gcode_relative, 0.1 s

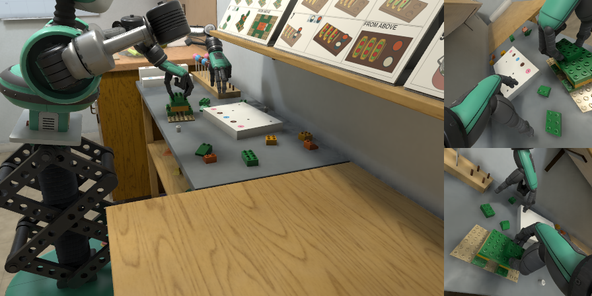R 426 73 903, 1 -1 -100, 98 -17 2, 30, tips 15 22 124, 24 67 125, 7 68 124, -10 43 56, -22 42 51. L 591 125 904, -1 -1 -100, -1 100 -1, 96, tips 15 12 123, 24 -106 124, 6 -107 125, -10 -40 66, -22 -39 60. Base. Camera 161 -1233 1267, 29 87 -40, 95 -32 -1

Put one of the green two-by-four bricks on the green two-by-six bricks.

T1 G91 G1 X0.8 Y-1.3 Z10.4 A0.0 B0.0 C0.0 S41.4
T1 M100 (thumb) 0.0 -5.2 0.0
T1 M100 (index) 0.0 9.4 0.0
T1 M100 (middle) -0.1 9.3 1.1
T1 M100 (ring) 0.1 -2.3 4.1
T1 M100 (little) -0.7 -0.1 2.6
